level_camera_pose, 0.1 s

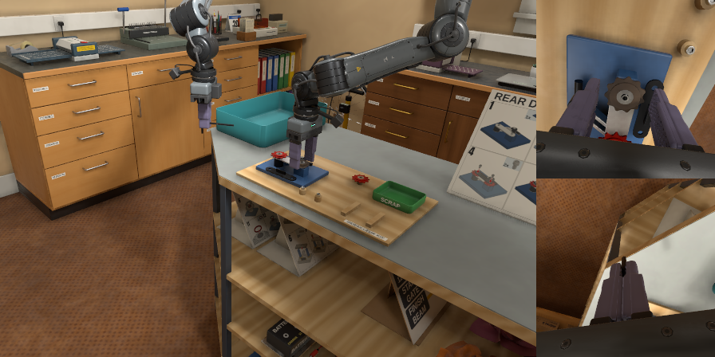R -162 417 1143, 0 100 0, 16 0 99, 4. L 112 481 1053, 0 100 0, -65 0 -76, 57. Base. Camera 1409, 2 46 89, 100 -4 0
R460604536500600500516500599004 L528620513500600500435500424057 B500500500

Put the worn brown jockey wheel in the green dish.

R459604536500600500516500599000 L528620513500600500435500424030
